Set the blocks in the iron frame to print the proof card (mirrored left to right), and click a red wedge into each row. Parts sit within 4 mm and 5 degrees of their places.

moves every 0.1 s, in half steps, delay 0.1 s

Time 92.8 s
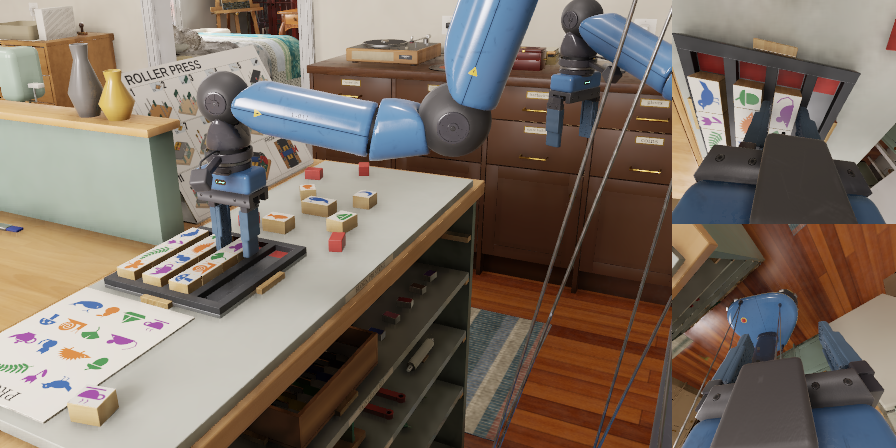C522 R614597579500600500580500560094e659560517 L460611487500600500588500453039e539559472

L502480501
L504472505500496500500
L508470516500488500506
L522480538500468500500
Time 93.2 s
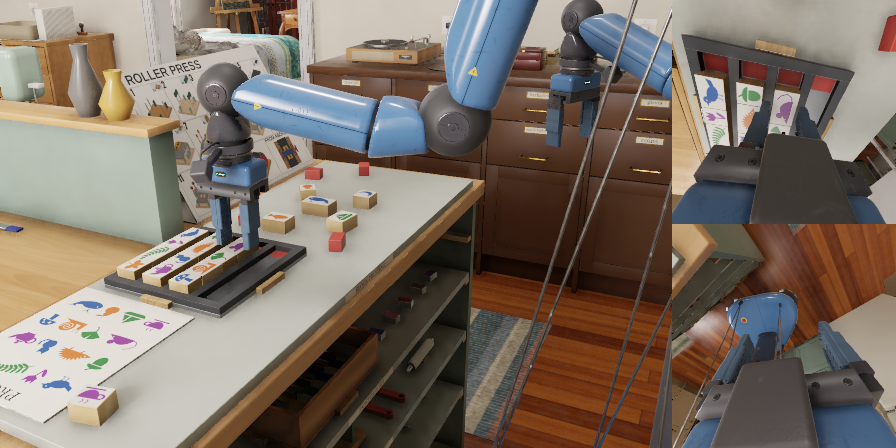C522 R614597579500600500580500560094e659560517 L461607487500600500589500454039e539559472

L535492562500448500500
L545498581500432500500
L550498595500420500500
L554500600501416498500
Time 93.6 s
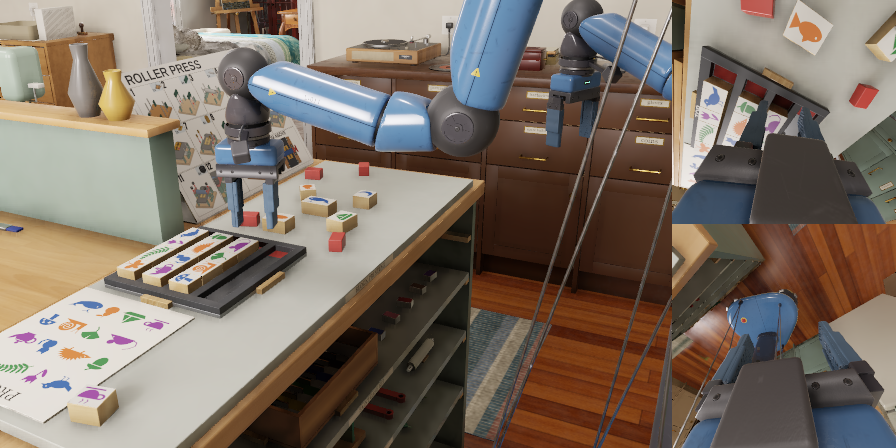C522 R614597579500600500580500560094e659560517 L467605500499600500599501489045e542560474

L555500601501414498500
L555500601501414498500
L554500600501414498500
L549500589500422500500
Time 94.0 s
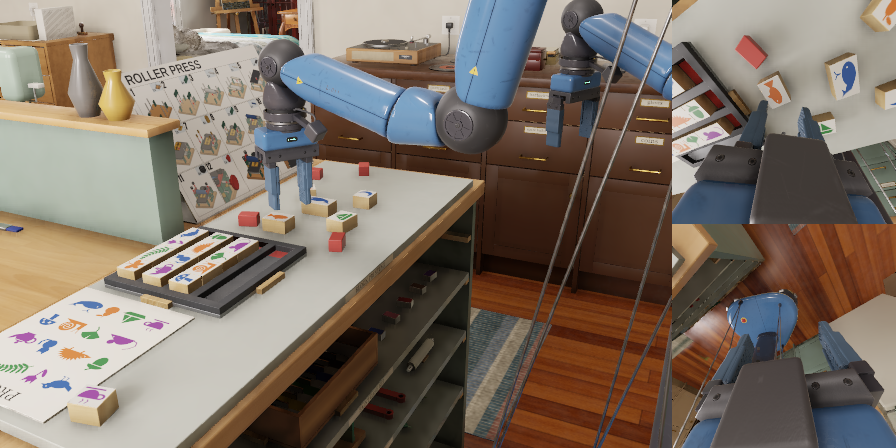C522 R614597579500600500580500560094e659560517 L480605522500600499586500551045e545560479

L541500576500436500500
L529502553503456500500
L515504528503476500500
L505506511501490498500
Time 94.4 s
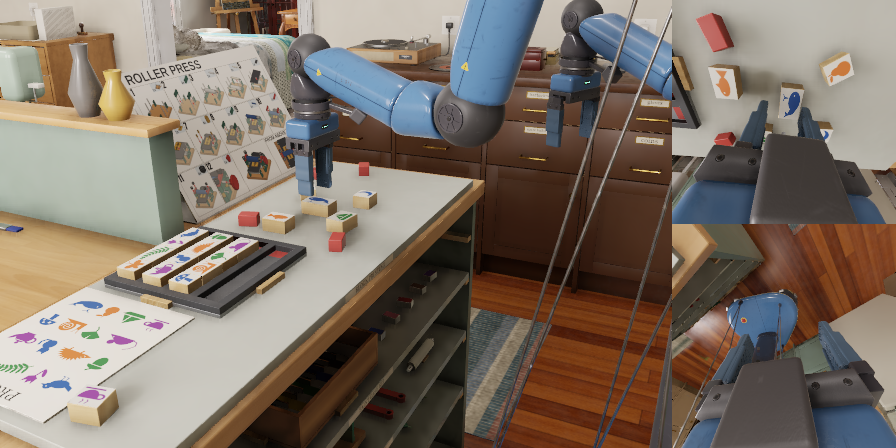C522 R614597579500600500580500560094e659560517 L489605538500600499553501585045e546559484

L500506503
hold
hold
hold
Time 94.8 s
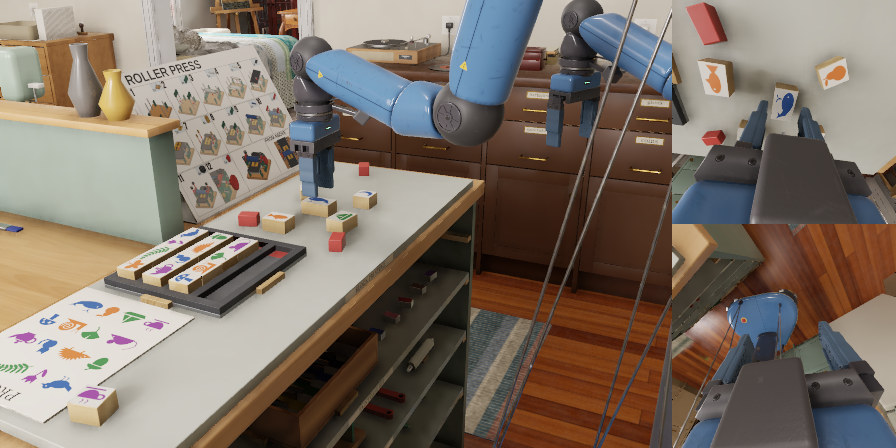C522 R614597579500600500580500560094e659560517 L490606540500600500549500587045e545559484

L501512498
L501524498500498500500
L501530498
L500528500500500500479
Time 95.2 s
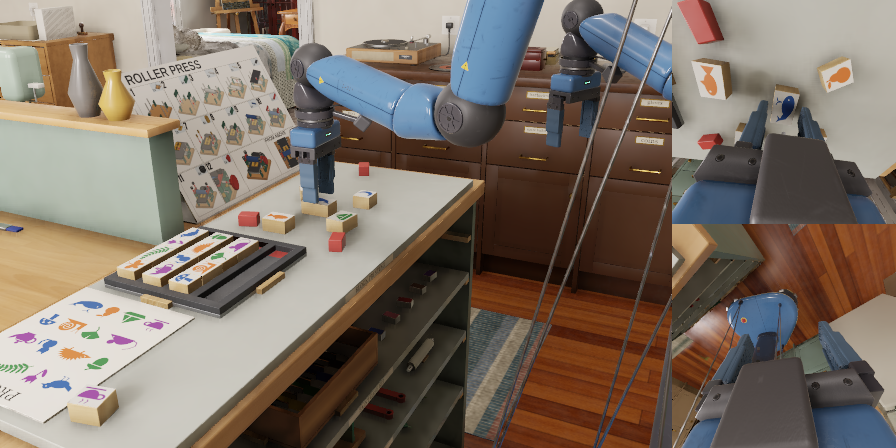C522 R614597579500600500580500560094e659560517 L490610540500600500548500588045e546559484

L500516500
L500504500
hold
hold
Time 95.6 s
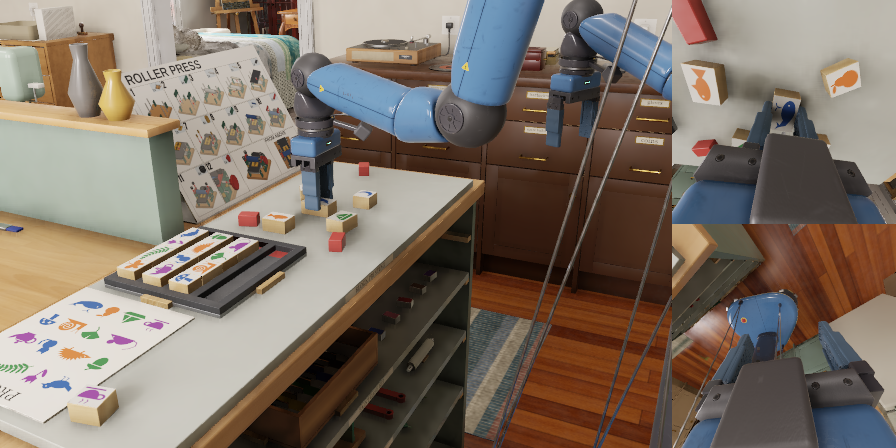C522 R614597579500600500580500560094e659560517 L490613540500600500548500588033e546559484

hold
L498498499
L497488493502504501500
L494476484502510501500
L486464461500522500500
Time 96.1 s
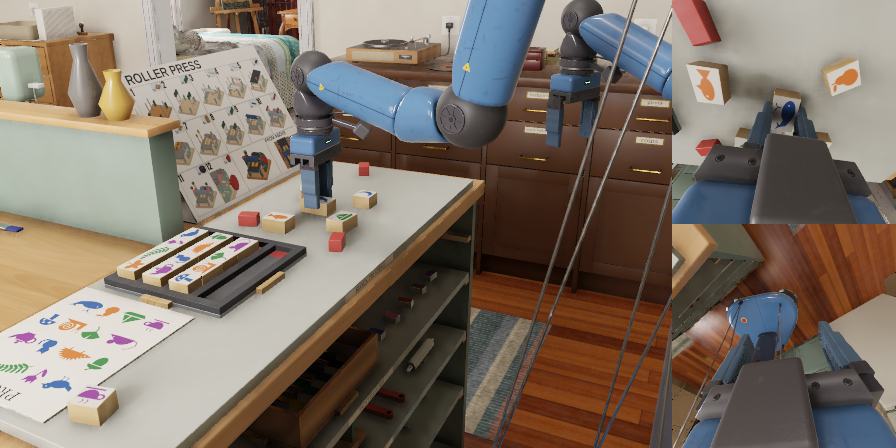C522 R614597579500600500580500560094e659560517 L489611539500600501550500586033e546559483

L476458434498536499500
L466468410500548500500
L460482395499556502500
L459492389499562502500
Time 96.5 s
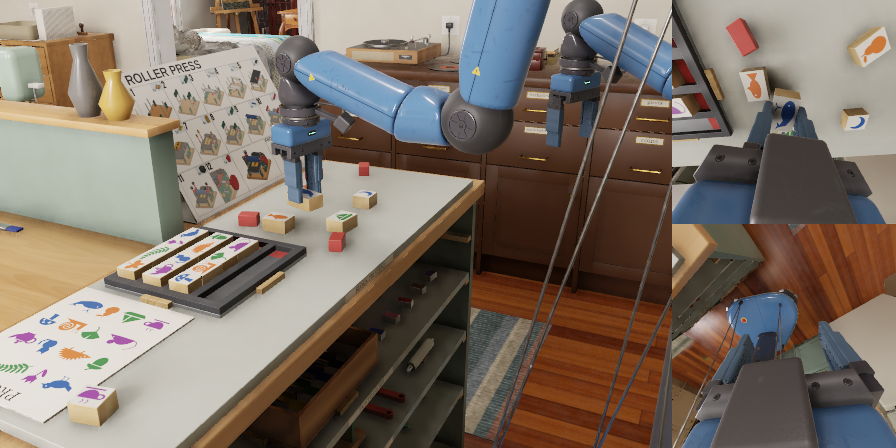C522 R614597579500600500580500560094e659560517 L483604523500600501574499568033e547560478

L458496387497564500500
L458500387497562500500
L457500388499562502500
L457500388499562502500
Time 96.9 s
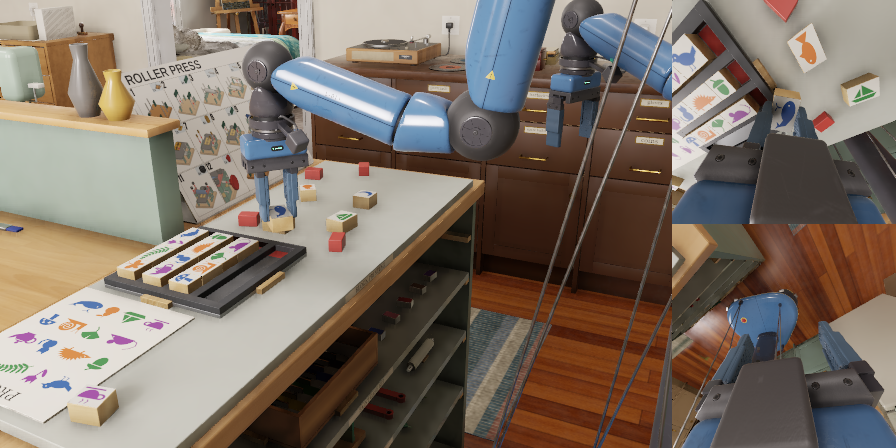C522 R614597579500600500580500560094e659560517 L474603498500600501597500526033e548561473

L457500385499564502500
L458500387497562500500
L458502391497560500500
L463508404499552502500
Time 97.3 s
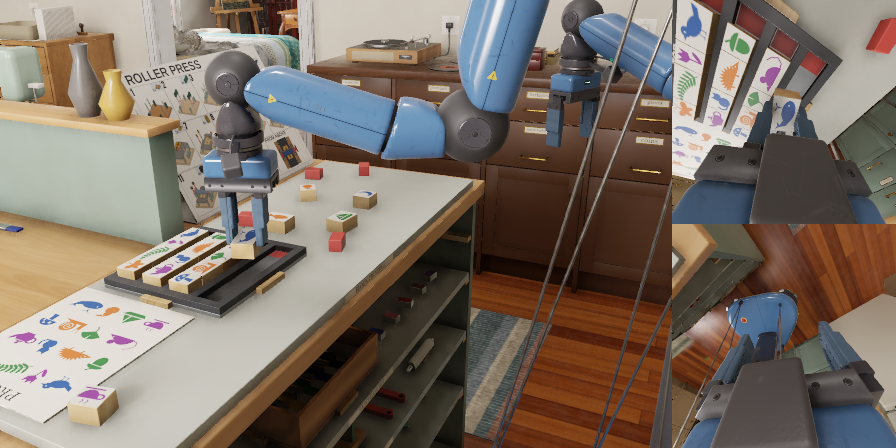C522 R614597579500600500580500560094e659560517 L465603473500600500598500479033e544560469

L470512425499542502500
L482514453497528500500
L491514479499514502500
L497512493500504500500
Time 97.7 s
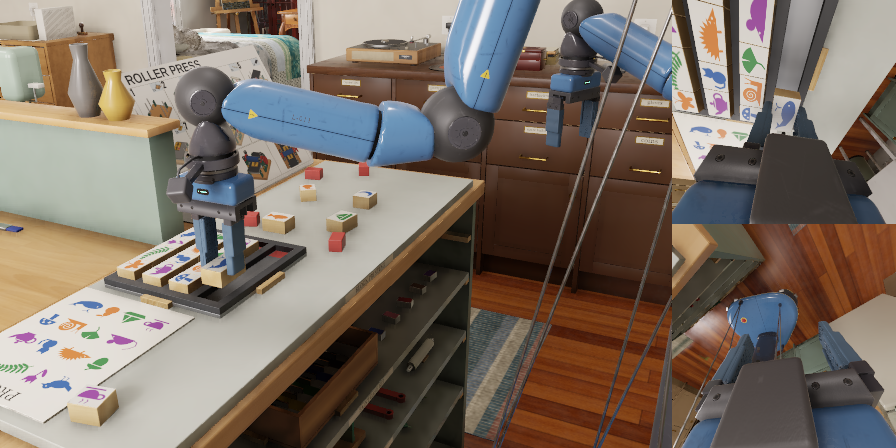C522 R614597579500600500580500560094e659560517 L459606459500600500588500453033e538559466

L498508499
L500504500
hold
hold
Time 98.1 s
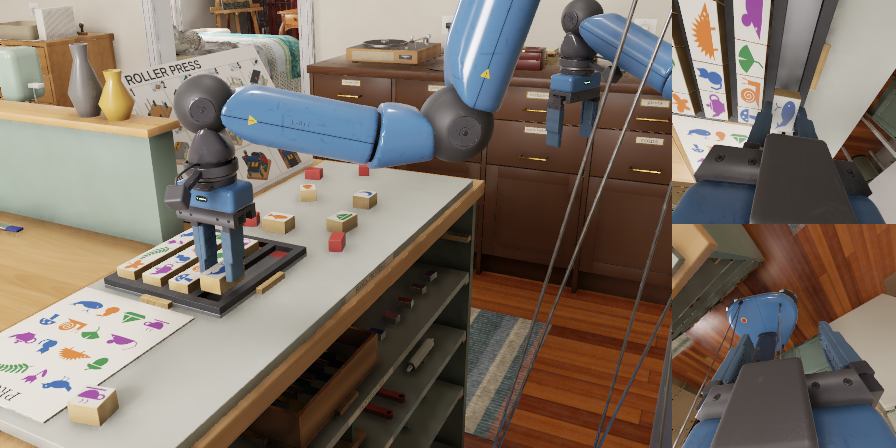C522 R614597579500600500580500560094e659560517 L459608459500600500588500452033e538559466

L498504496
L497510493
L497514493
L496516492
L496512492
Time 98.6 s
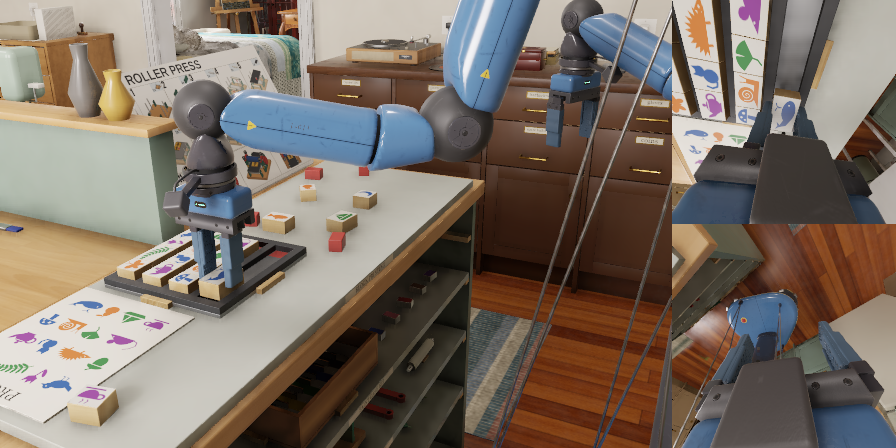C522 R614597579500600500580500560094e659560517 L459609458500600500588500452033e538559465

L496504492500500500510
L496500495500500500506
hold
hold
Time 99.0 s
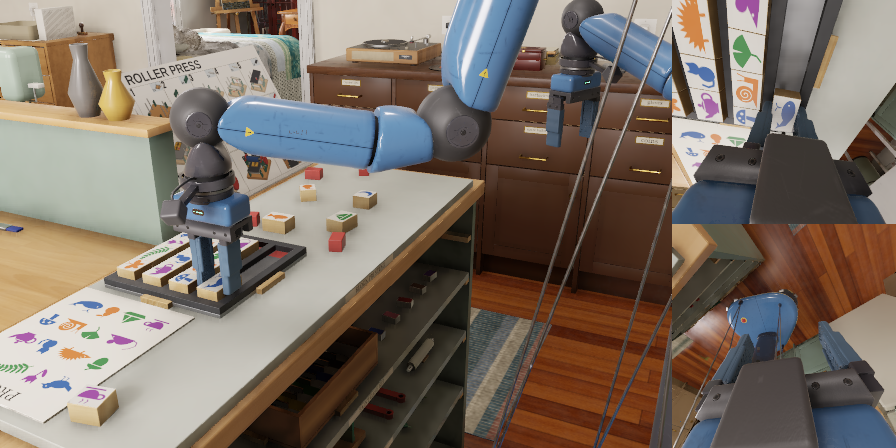C522 R614597579500600500580500559094e659560517 L458611457500600501588500453038e537558465

hold
L500490500
L502480501
L502472501
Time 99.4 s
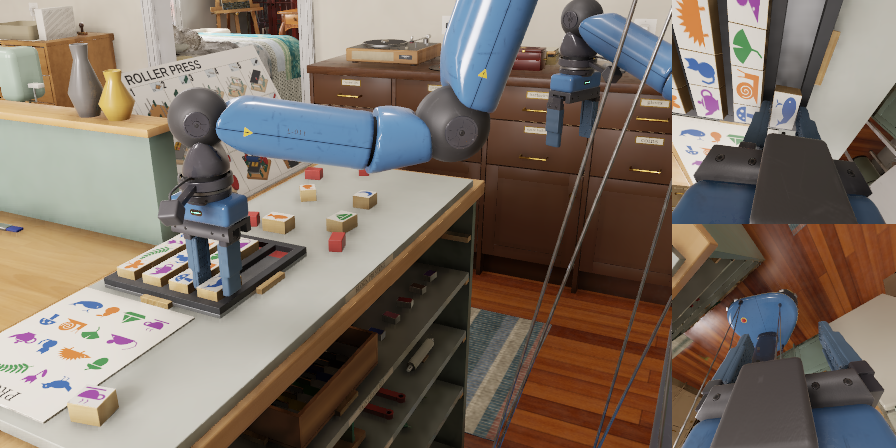C522 R614597579500600500580500560094e659560517 L458610456500600500588500453039e537558465

L501468506500498500506
L505478521500488500500
L511492540500476500500
L518500567500458500500
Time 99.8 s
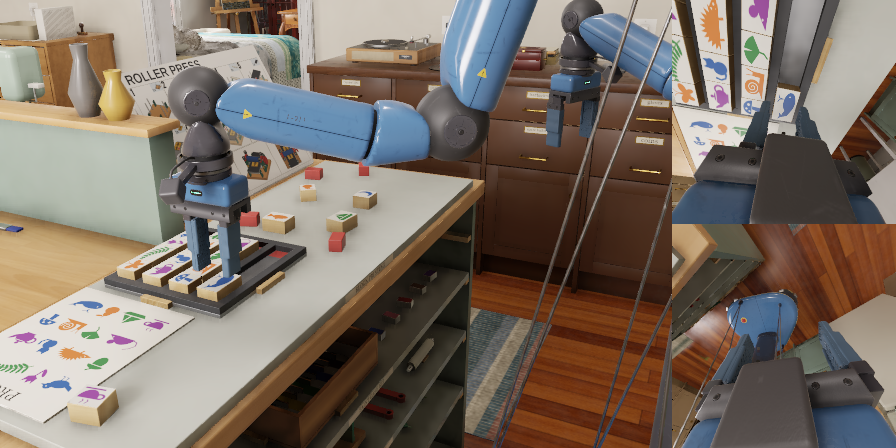C522 R614597579500600500580500560094e659560517 L458605458500600500590500456039e537558465

L522500592500442500500
L528500609500434500500
L528498616500430500500
L528500616501430498500
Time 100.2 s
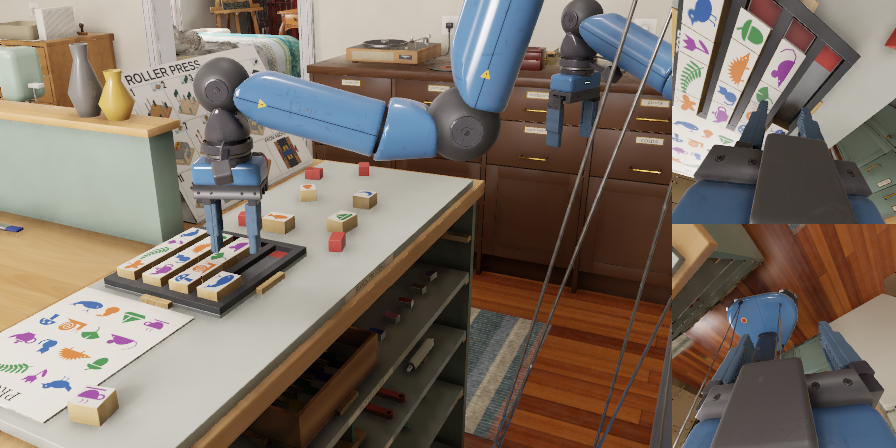C522 R614597579500600500580500560094e659560517 L463605477499600500600501495045e542560470

L528500616501428498500
L528500616503428500500
L528500616502428501500
L529500617500428500500
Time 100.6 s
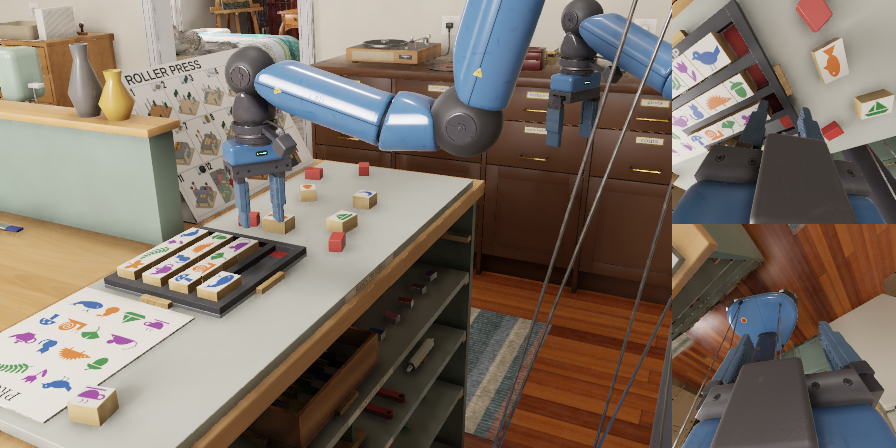C522 R614597579500600500580500560094e659560517 L469605503500600500588500547045e543560475

L529500617501428498500
L527498617503428500500
L527500617503428500500
L526500615501430498500
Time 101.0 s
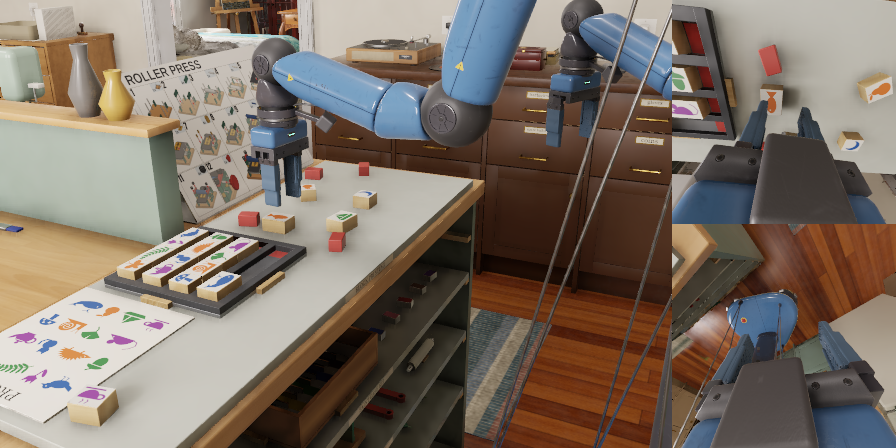C522 R614597579500600500580500560094e659560517 L476605528500600499550501586045e540558483

L526498612500432500500
L523498598502440501500
L519500577502452501500
L511502547503470500500
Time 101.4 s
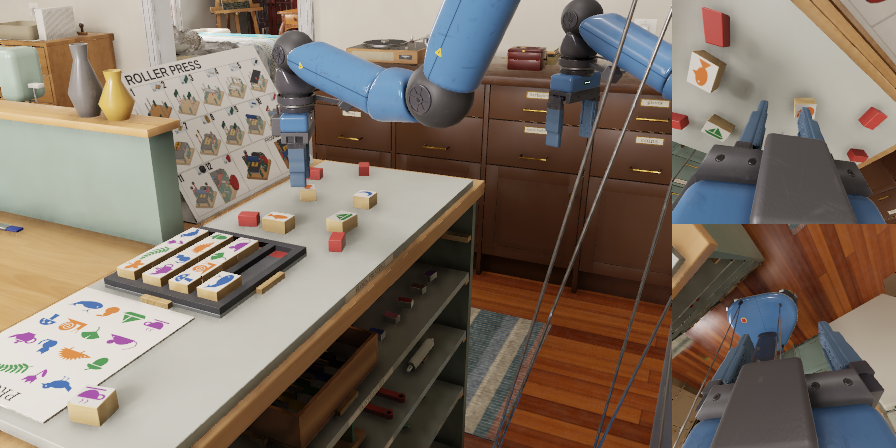C522 R614597579500600500580500560094e659560517 L482605552500600499503501600045e536554495

L505504523503486500500
L503506507500494500500
L500504500500498500500
L498502499
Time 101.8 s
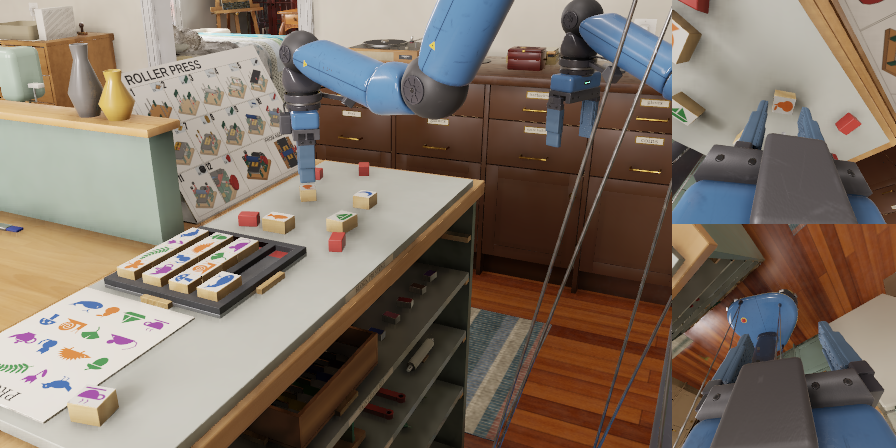C522 R614597579500600500580500560094e659560517 L483606559500600500487500599045e535552499

hold
hold
L500512500
L500524500
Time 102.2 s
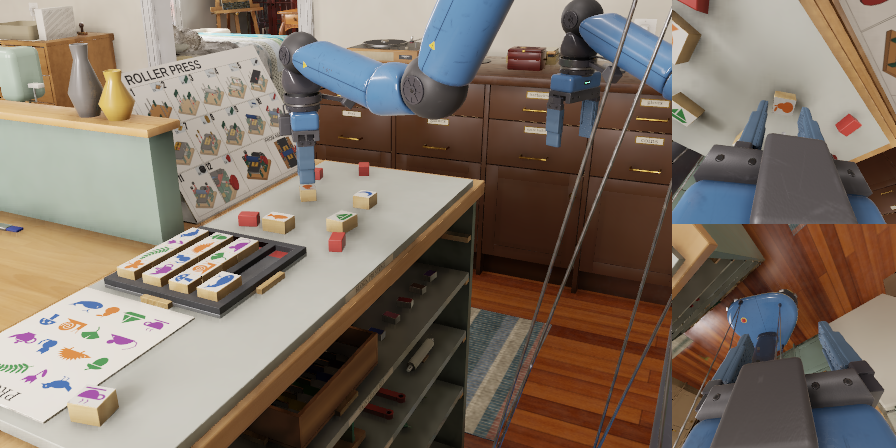C522 R614597579500600500580500560094e659560517 L483606559500600500487500599045e535552499

L500528500
L500526500500500500479
L500516500
L500506500
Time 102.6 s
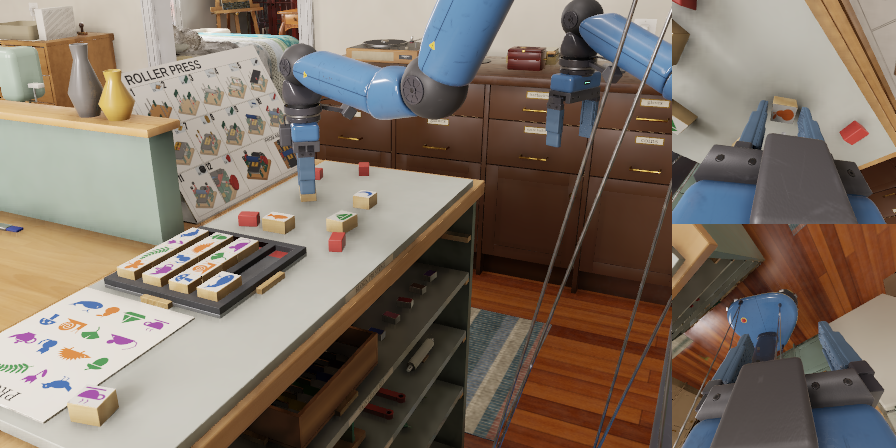C522 R614597579500600500580500560094e659560517 L483612559500600500487500599045e535552499

hold
hold
hold
L500496500
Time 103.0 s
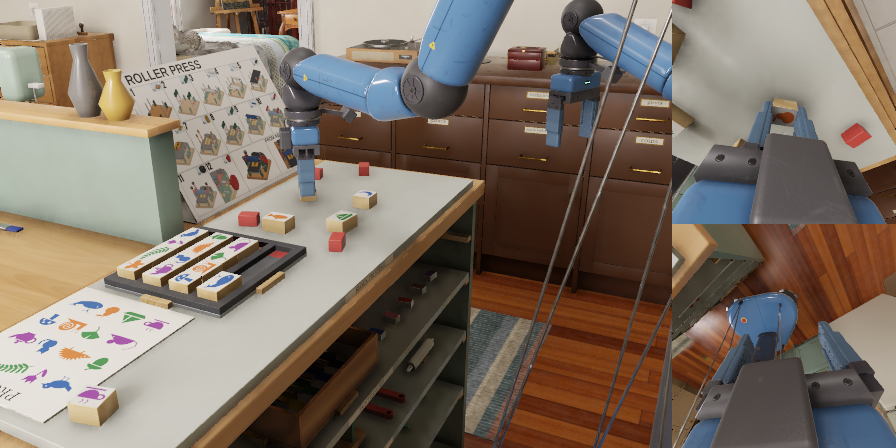C522 R614597579500600500580500560094e659560517 L483613559500600500487500599033e535552499

L500488500500502500500
L499478494500504500500
L498466479500514500500
L492458460500528500500
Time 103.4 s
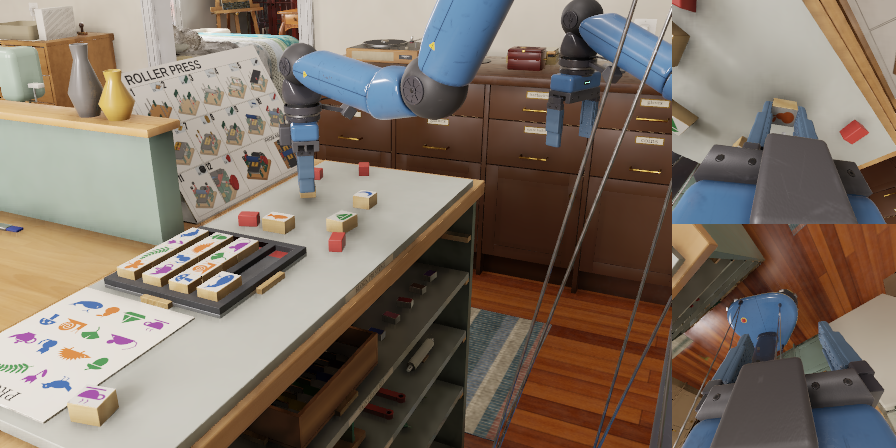C522 R614597579500600500580500560094e659560517 L483610559500600500489500599033e535552498

L486466431500546500500
L481480406500564500500
L478492390500574500500
L475498384498580499500
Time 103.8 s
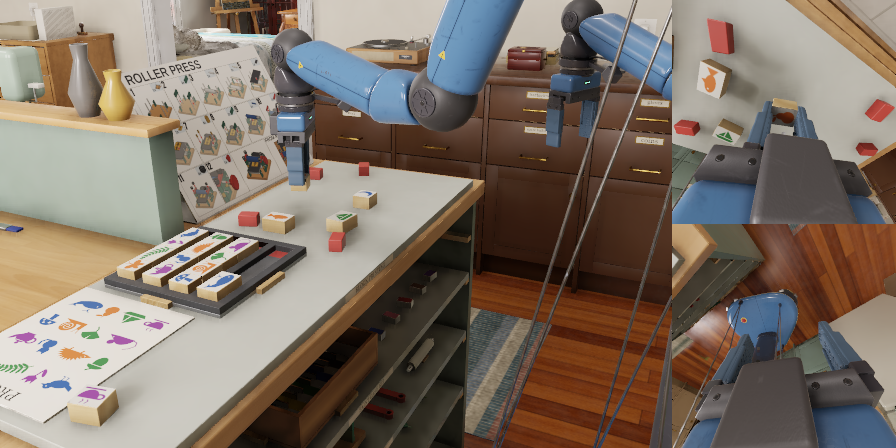C522 R614597579500600500580500560094e659560517 L480603545500600501523499597033e538556490

L476502382497582500500
L476502382499582502500
L476500382499582502500
L476500382497582500500
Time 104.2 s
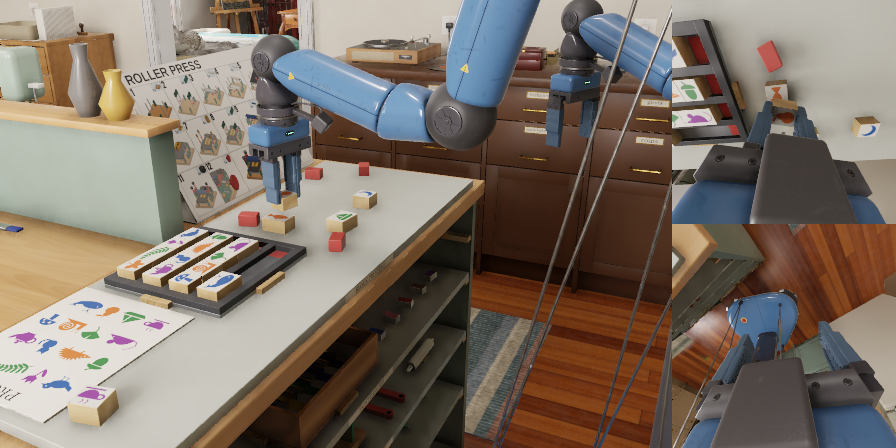C522 R614597579500600500580500560094e659560517 L475603519500600501575500566033e543559479

L476502382497582500500
L475500384500582500500
L475500384500580500500
L475502387499578502500
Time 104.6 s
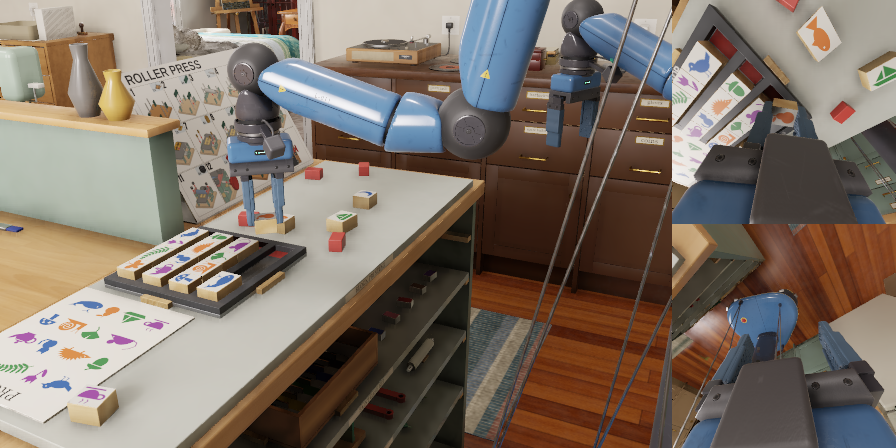C522 R614597579500600500580500560094e659560517 L470603493500600501600500510033e545560472

L478508400497568500500
L483514421497554500500
L489516450499536502500
L495516477499518502500
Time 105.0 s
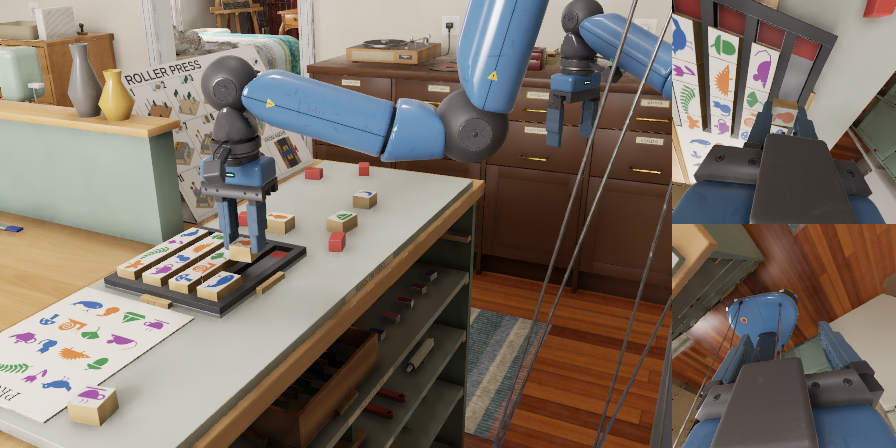C522 R614597579500600500580500560094e659560517 L465605471501600501592500460033e543560468

L497512493
L498506499
L500502500
hold
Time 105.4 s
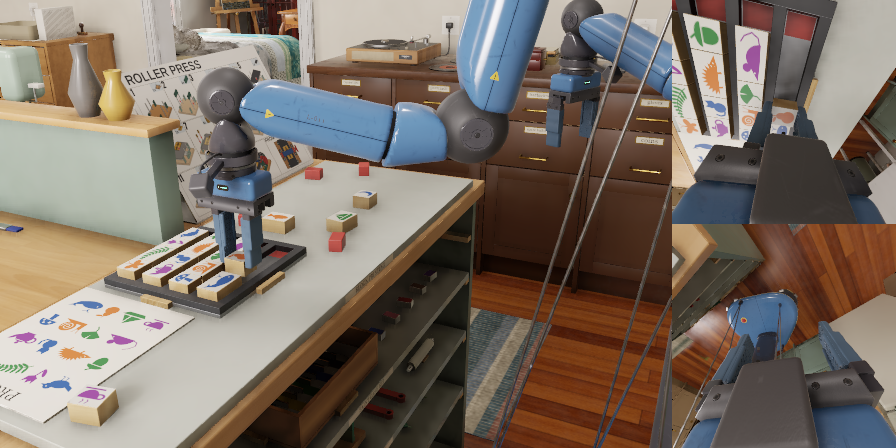C522 R614597579500600500580500560094e659560517 L464607468500600500588500452033e543560468

hold
L500500500
hold
L498504499
L498510496
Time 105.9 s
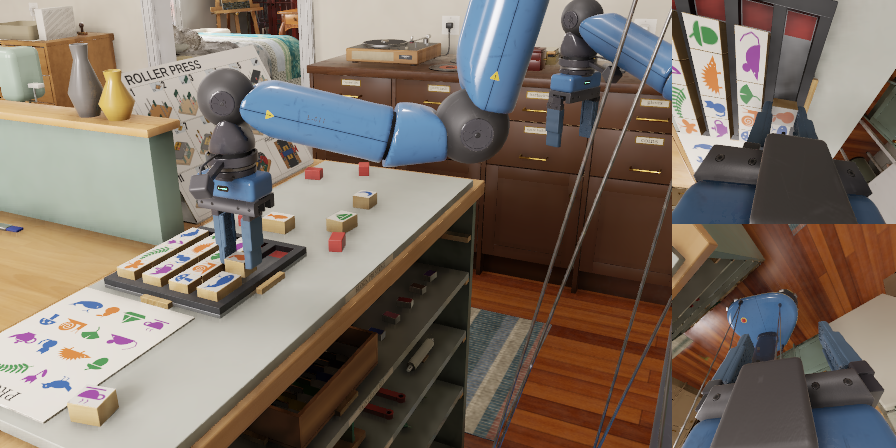C522 R614597579500600500580500560094e659560517 L464608468500600500588500453033e543560468

L497516493
L497516493
L496510492
L496504492500500500510
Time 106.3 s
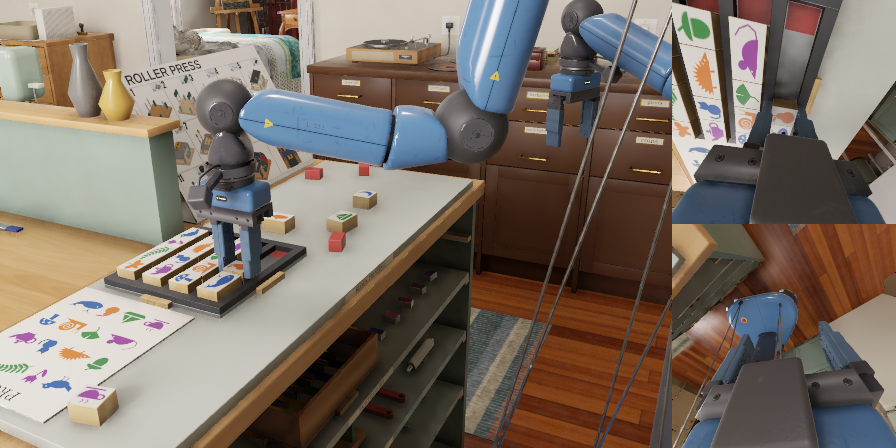C522 R614597579500600500580500560094e659560517 L464611467500600500588500453033e543560468

L498500496500500500506
L498500496
hold
L498498499
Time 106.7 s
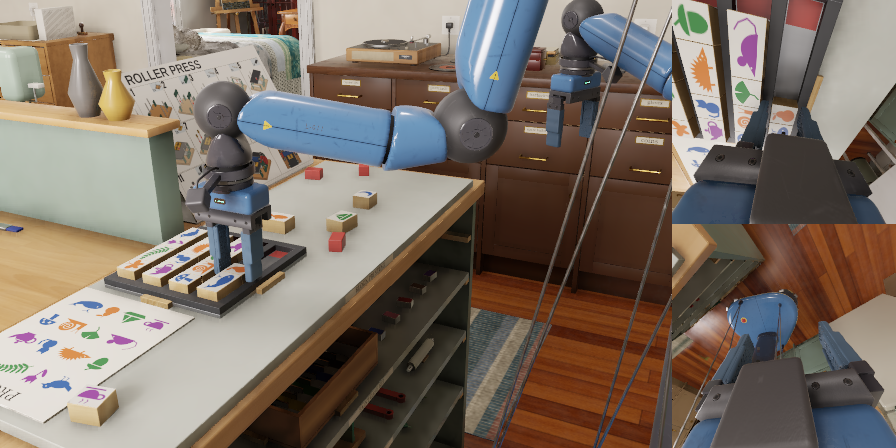C522 R614597579500600500580500560094e659560517 L463611466500600500588500453041e543560467

L500490500
L502480501
L505472506
L511470515500502500506
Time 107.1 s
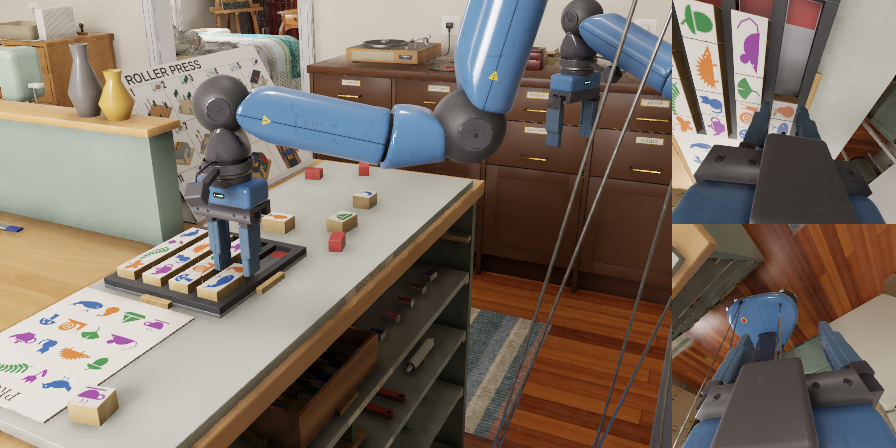C522 R614597579500600500580500560094e659560517 L463608466500600500588500453039e542560467

L526480539500504500500
L543492563500504500500
L559498586500504500500
L568500600500506500500
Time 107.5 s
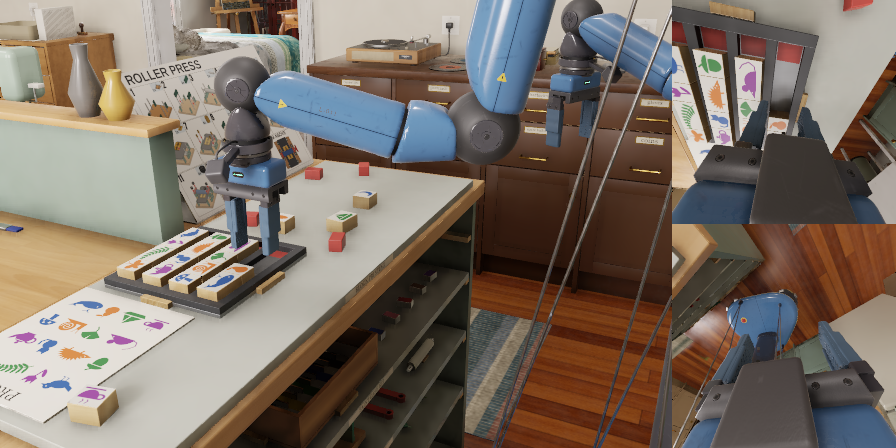C522 R614597579500600500580500560094e659560517 L470605477500600500587500450045e547561469

L572500606501508498500
L574500607501506498500
L572500606501506498500
L572500603503508500500
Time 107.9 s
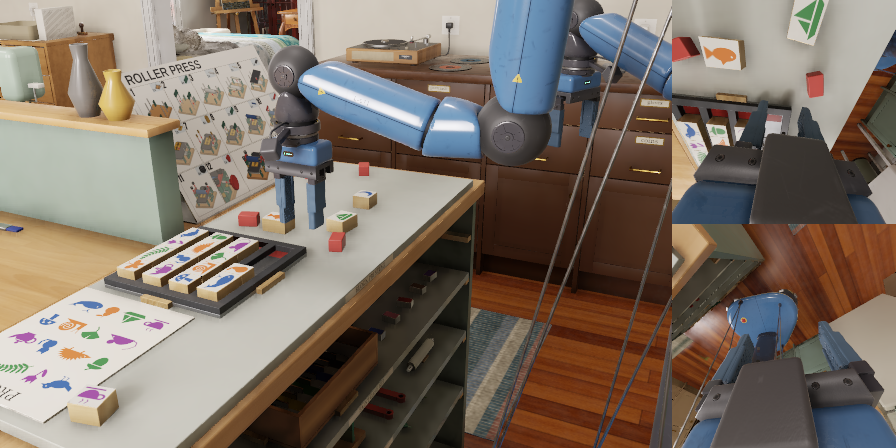C522 R614597579500600500580500560094e659560517 L488605503500600499584500445045e559562469

L562502589503506500500
L549502572500504500500
L531504547
L513504524
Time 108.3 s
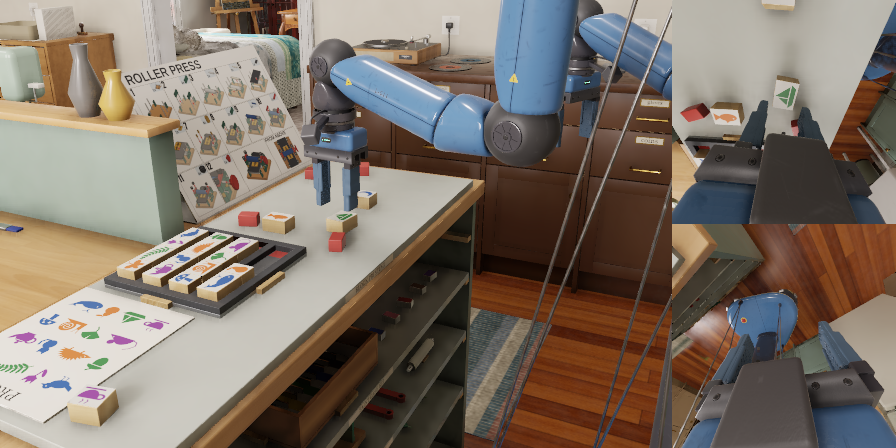C522 R614597579500600500580500560094e659560517 L499605518499600499582500443045e560562469

L501506508
L499506502
hold
hold
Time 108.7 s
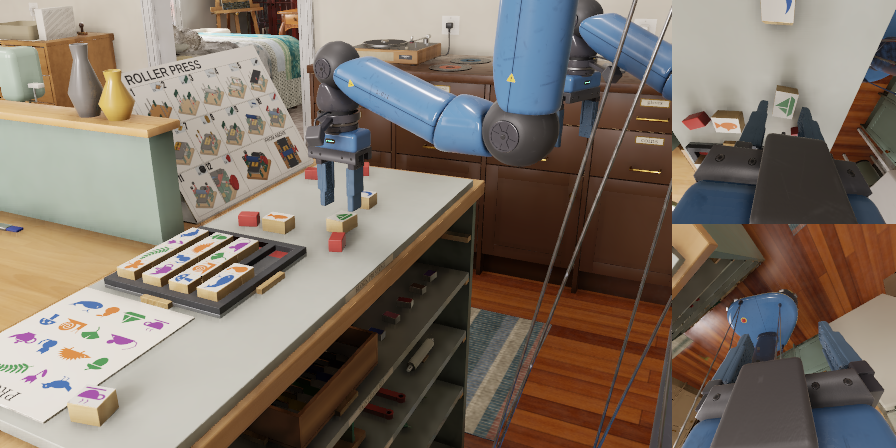C522 R614597579500600500580500560094e659560517 L500606520500600500582500443045e560562469

hold
L501512498
L501524496
L500530497
L500528500501502498479
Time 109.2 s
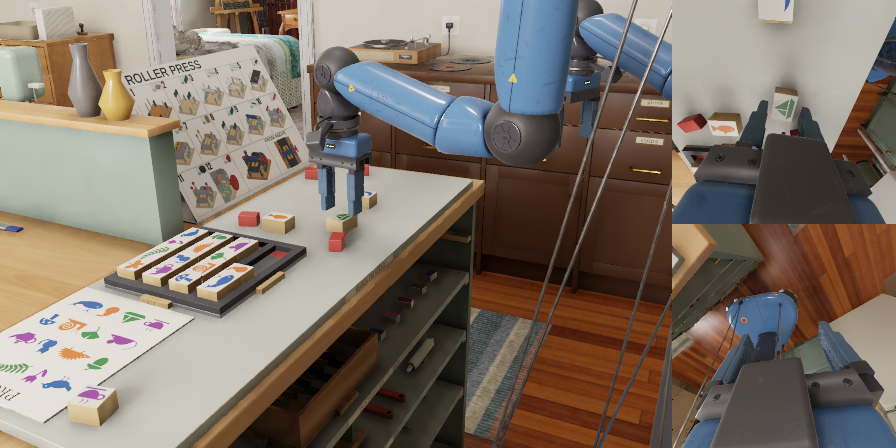C522 R614597579500600500580500560094e659560517 L500609519500600500582500443045e561562469

L500516500
L500504500
hold
hold
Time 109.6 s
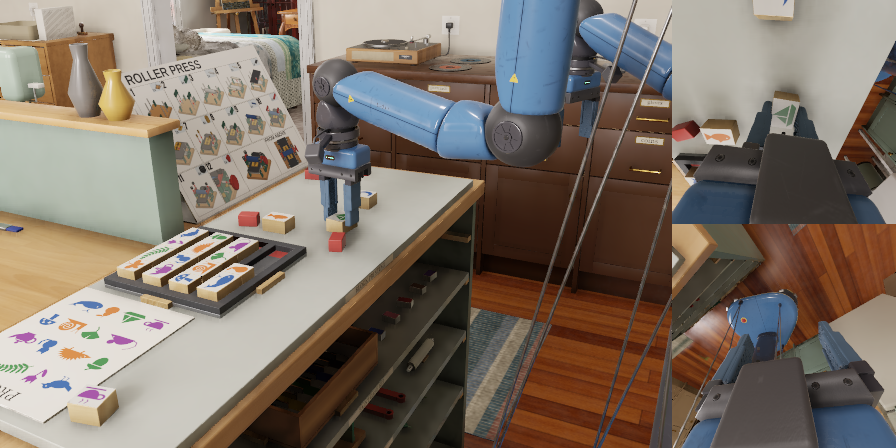C522 R614597579500600500580500560094e659560517 L500613519501600500581500442033e561562469

hold
L500498500
L498490499
L498478496
L490464483500498500500
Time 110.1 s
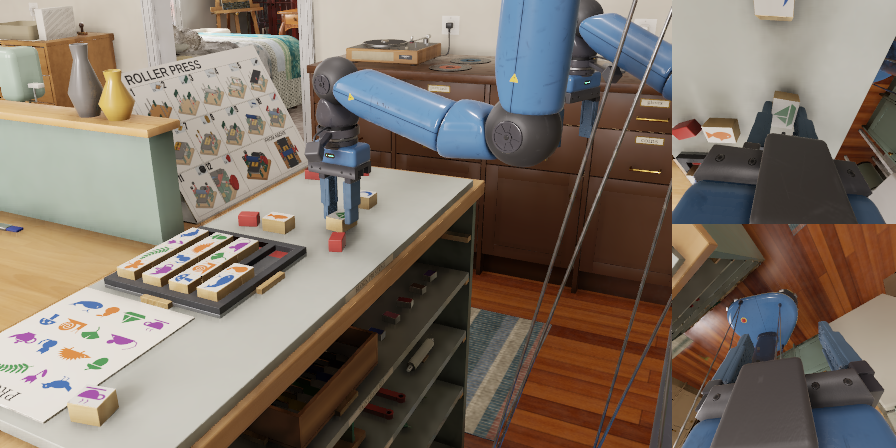C522 R614597579500600500580500560094e659560517 L500611519500600500581500442033e561562469

L477456467500496500500
L459466444500494500500
L443482422499494502500
L434492411499494502500
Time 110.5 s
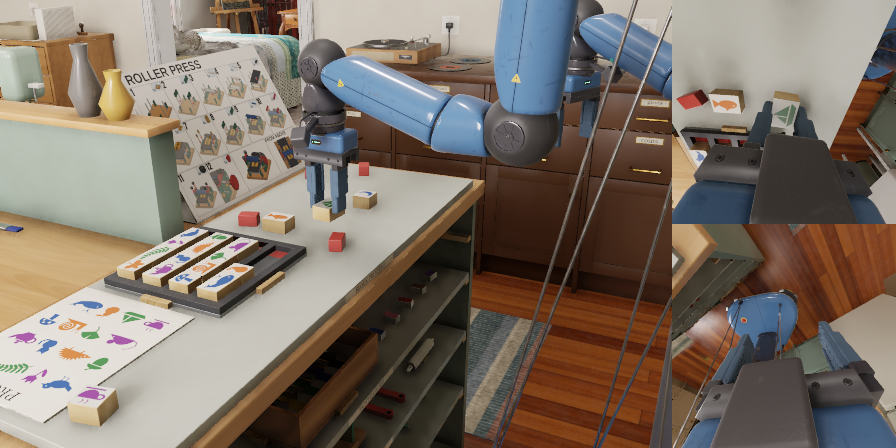C522 R614597579500600500580500560094e659560517 L493604510500600501583500445033e560562469

L430498406499492502500
L431500404498492499500
L433502405497492500500
L441508418499494502500
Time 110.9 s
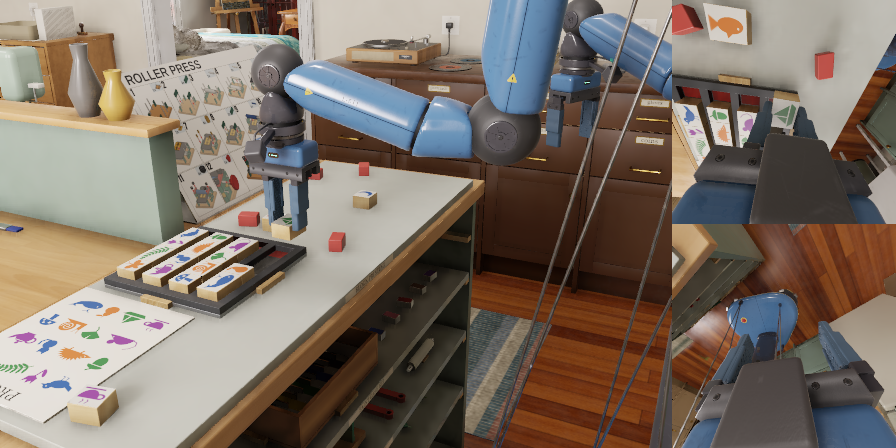C522 R614597579500600500580500560094e659560517 L478603489501600501586500449033e554562470

L453512435499496502500
L470514459
L487516481
L496512495500498500500
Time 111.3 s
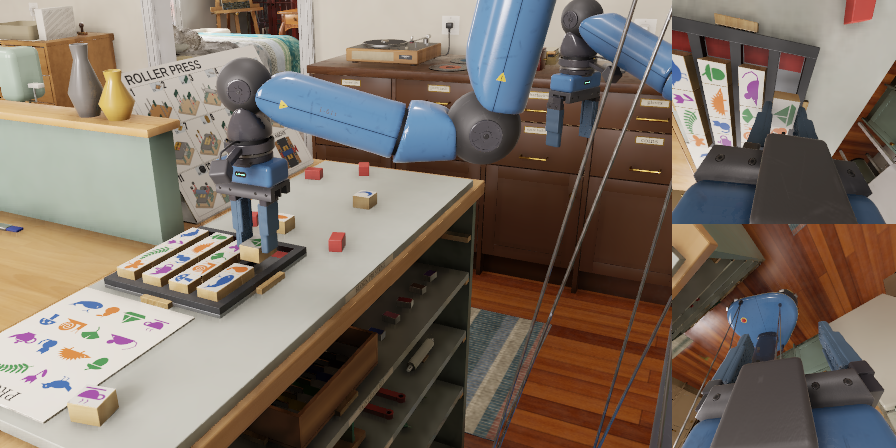C522 R614597579500600500580500560094e659560517 L469606477500600500588500452033e548561469

L498508499500498500500
hold
hold
hold
L501504496
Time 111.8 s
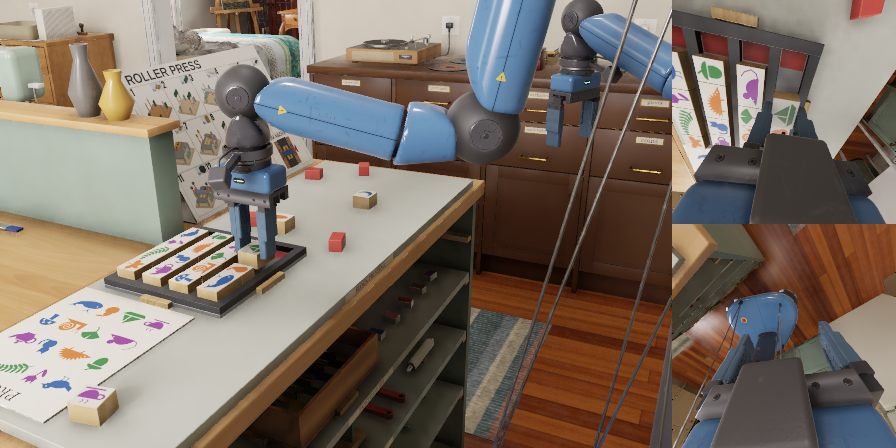C522 R614597579500600500580500560094e659560517 L469608476500600500588500452033e547561469

L499508492
L497514490
L496516492
L497512493
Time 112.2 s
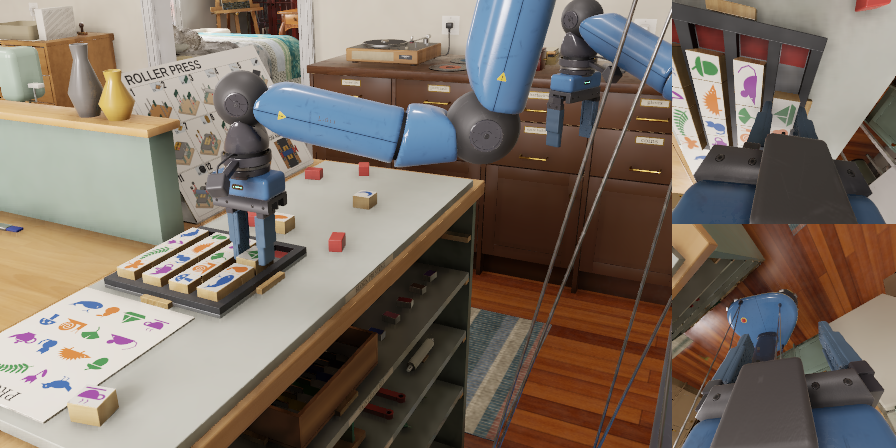C522 R614597579500600500580500560094e659560517 L468610475500600500588500452033e547561469

L496504492500500500510
L497500493500500500506
hold
hold
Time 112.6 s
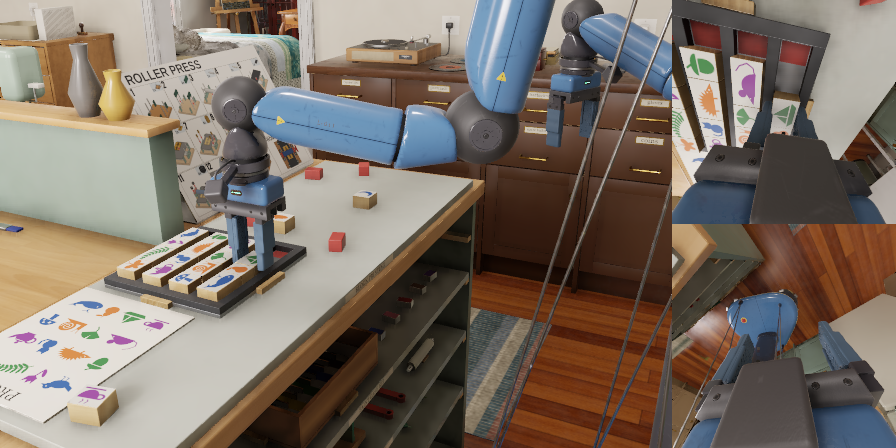C522 R614597579500600500580500559094e659560517 L468611474500600501588500452034e547561469

hold
hold
hold
L502490501
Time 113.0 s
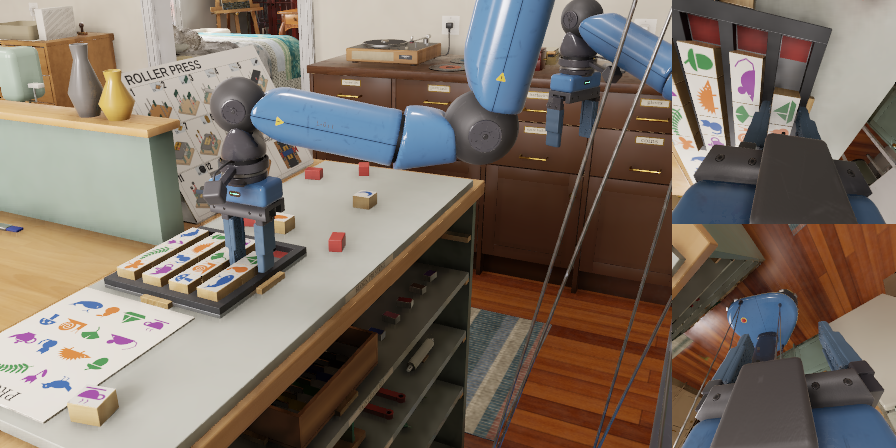C522 R614597579500600500580500560094e659560517 L467611473500600500588500452039e547561469

L502480501
L500472500
L498470496500498500506
L491480479500488500500
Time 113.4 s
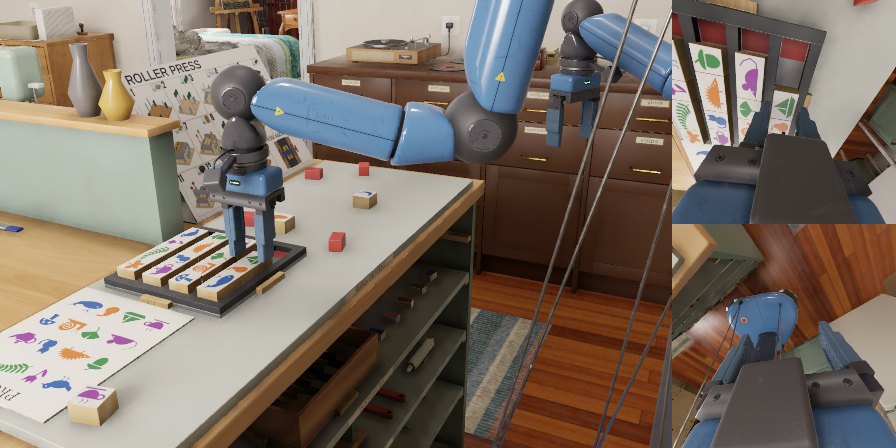C522 R614597579500600500580500560094e659560517 L467606474500600500588500453039e546561469

L483494458500474500500
L472498433500454500500
L460500408500438500500
L455500391498430499500
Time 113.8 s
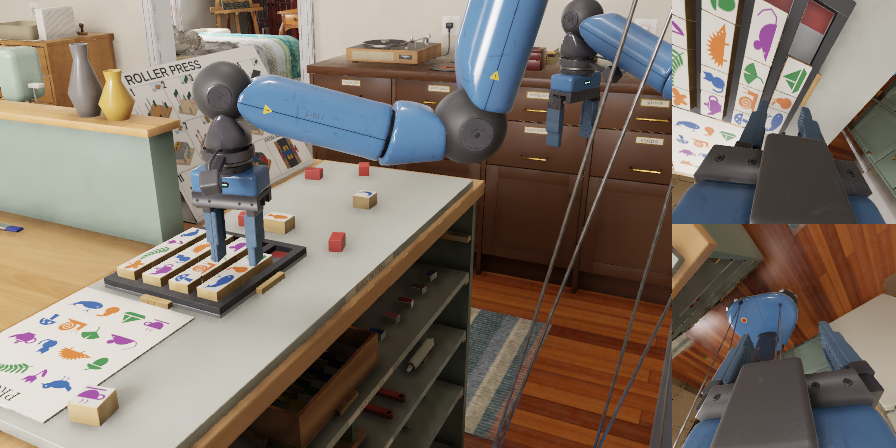C522 R614597579500600500580500560094e659560517 L461605459500600501599500484045e540559466

L452500385498424499500
L452500382500422500500
L452498382500424500500
L452498382498424499500
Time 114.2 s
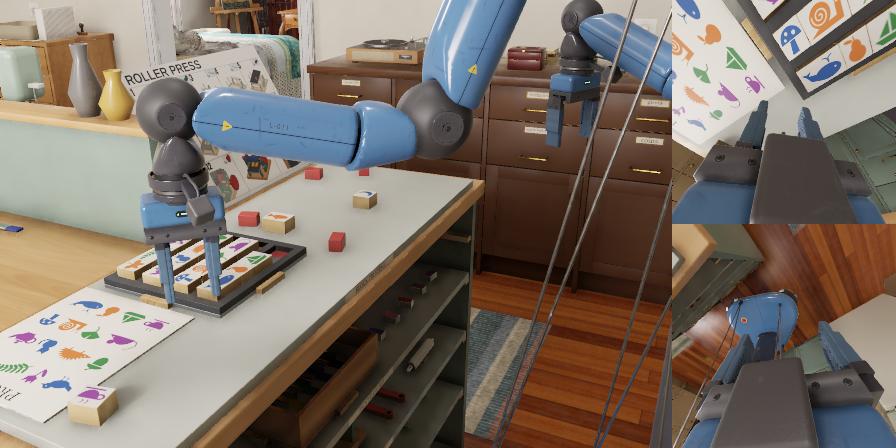C522 R614597579500600500580500560094e659560517 L452605436500600501594499535045e530556459

L451498383497422500500
L452498385499424502500
L454498389499426502500
L459500402497436500500
